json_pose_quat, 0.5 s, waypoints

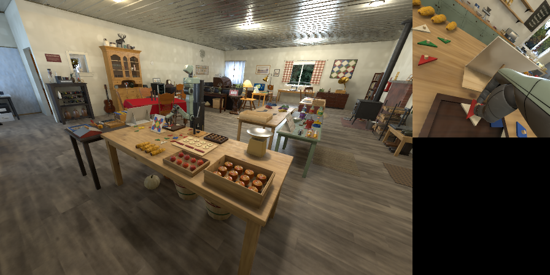R 452 -37 81, 1 0 -100, 92 -39 1, 0, tips 19 41 149, 22 68 151, 8 53 81, -13 50 72. Base. Camera 1854 1596 756, -76 -53 -38, -59 81 3
{"arm": {"position": [0.452, -0.037, 0.081], "rotation": [0.005, 0.835, 0.551, 0.004], "gripper": 0.000, "thumb": [0.019, 0.041, 0.149], "index": [0.022, 0.068, 0.151], "middle": [0.008, 0.053, 0.081], "ring": [-0.013, 0.050, 0.072]}, "base": [0.000, 0.000, 0.000]}

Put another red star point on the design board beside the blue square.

{"arm": {"position": [0.413, -0.099, 0.081], "rotation": [0.007, 0.766, 0.643, 0.000], "thumb": [0.020, 0.049, 0.148], "index": [0.023, 0.061, 0.149], "middle": [0.008, 0.053, 0.080]}}
